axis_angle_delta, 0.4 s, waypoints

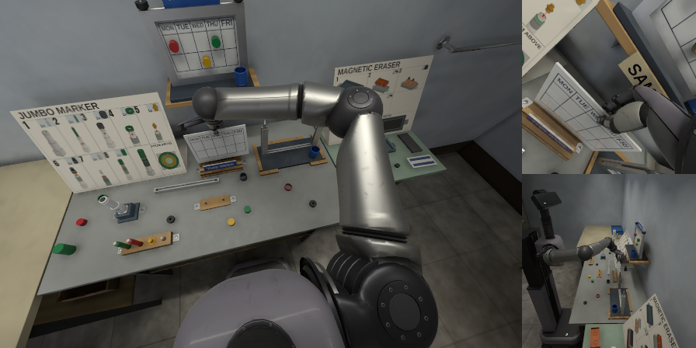R 564 46 984, 1 0 -100, 100 2 1, 0, tips 13 32 104, 19 43 105, 6 44 105, -8 36 47. Base. Head -12 59. Camera 118 -14 1411, 50 -11 -86, -20 -98 0

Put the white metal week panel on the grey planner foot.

position: -3.3 -7.8 6.2; rotation: -0.19 0.96 -0.21 0.1; thumb: 0.2 1.5 -0.6; index: -0.1 -0.8 -0.3; middle: -0.1 -0.7 -0.3; ring: 0.0 0.1 -0.1
base: 0.0 0.0 0.0
